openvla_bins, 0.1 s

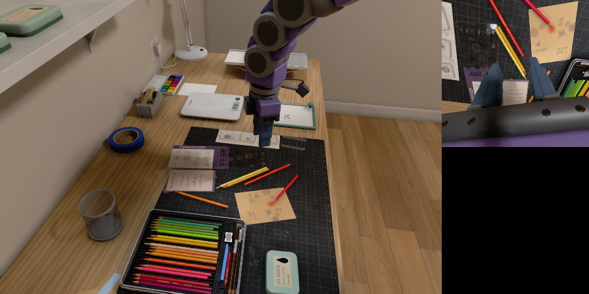R 104 -28 801, 3 78 63, 18 61 -77, 40. Camera 651, -1 -77 -64

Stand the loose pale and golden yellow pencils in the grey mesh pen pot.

115 139 133 129 118 121 109
